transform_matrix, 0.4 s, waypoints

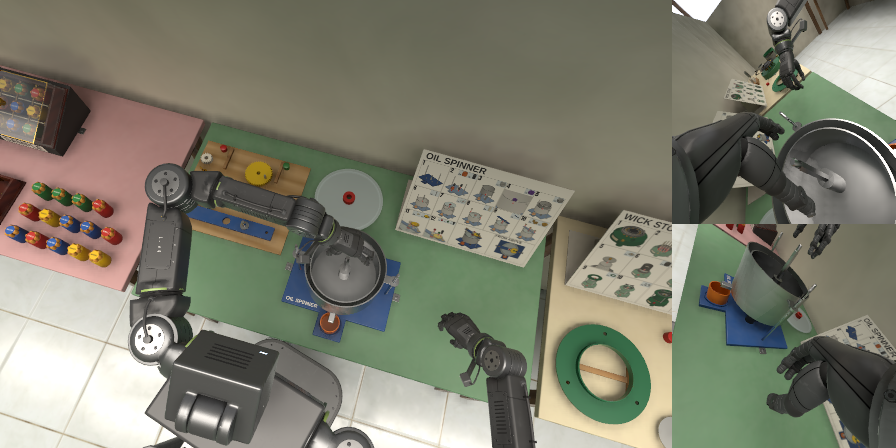R 424 -329 968, 0 0 -100, 49 87 0, 28, tips 13 19 104, 18 60 106, 3 60 105, -11 60 102, -23 62 92. L 444 -15 1073, 2 -3 -100, -31 95 -4, 81, tips 13 11 103, 20 -89 104, 5 -89 105, -8 -34 55, -18 -33 50. Base. Camera 159 -106 2055, 33 15 -93, 50 -86 3
right matrix: -0.871 0.492 -0.001 0.424 0.492 0.871 0.003 -0.329 0.002 0.002 -1.000 0.968; gripper: 0.028; thumb: 0.013 0.019 0.104; index: 0.018 0.060 0.106; middle: 0.003 0.060 0.105; ring: -0.011 0.060 0.102; little: -0.023 0.062 0.092
left matrix: -0.950 -0.311 0.023 0.444 -0.312 0.950 -0.034 -0.015 -0.011 -0.039 -0.999 1.073; gripper: 0.081; thumb: 0.013 0.011 0.103; index: 0.020 -0.089 0.104; middle: 0.005 -0.089 0.105; ring: -0.008 -0.034 0.055; little: -0.018 -0.033 0.050
base: 0.000 0.000 0.000

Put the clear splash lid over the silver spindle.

right matrix: -0.871 0.492 -0.001 0.424 0.492 0.871 0.002 -0.329 0.002 0.001 -1.000 0.968; ring: -0.011 0.059 0.102; little: -0.024 0.063 0.092
left matrix: -0.911 -0.411 0.024 0.484 -0.412 0.911 -0.030 0.005 -0.010 -0.037 -0.999 1.051; gripper: 0.064; thumb: 0.013 0.001 0.105; index: 0.019 -0.079 0.105; middle: 0.005 -0.081 0.105; ring: -0.008 -0.034 0.054; little: -0.018 -0.033 0.049
